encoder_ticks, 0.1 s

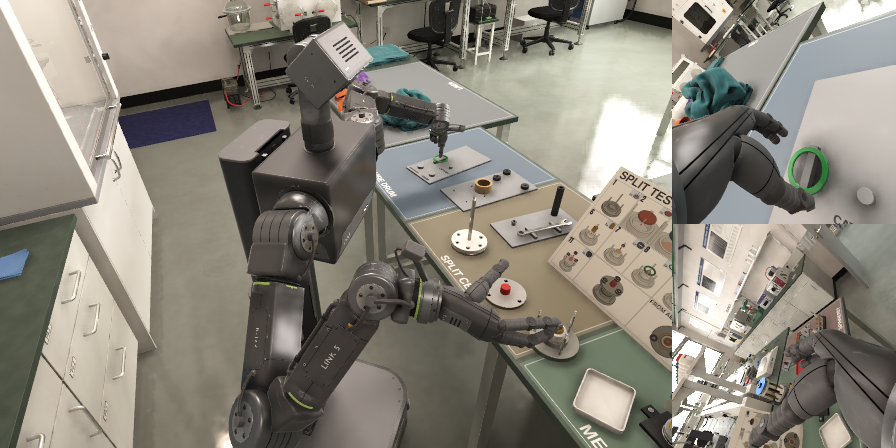R joints 13 52 19 142 47 -66 131, 475 -271 409, 69 73 4, 71 -65 -27, 81, tips 13 -10 103, 18 89 104, 3 90 105, -11 90 102, -24 88 86. L joints 95 118 -116 87 48 -61 88, 165 757 58, -1 1 -100, 17 -99 -2, 68, tips 13 1 104, 20 -80 106, 5 -79 105, -8 -34 55, -18 -32 50. Torso joints 754. Base. Camera 434 -729 852, -36 72 -60, 92 39 -8
2199,2642,2267,3661,2585,1298,3534,81,13,-10,103,18,89,104,3,90,105,-11,90,102,-24,88,86,3127,3390,731,3034,2589,1358,3046,68,13,1,104,20,-80,106,5,-79,105,-8,-34,55,-18,-32,50,754,0,0,2048

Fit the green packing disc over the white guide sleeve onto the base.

2203,2644,2266,3660,2586,1296,3536,81,13,-10,103,18,89,104,3,90,105,-11,90,102,-24,88,86,3127,3390,730,3035,2589,1358,3048,68,13,1,104,20,-80,106,5,-78,105,-8,-34,55,-17,-33,50,753,0,0,2048
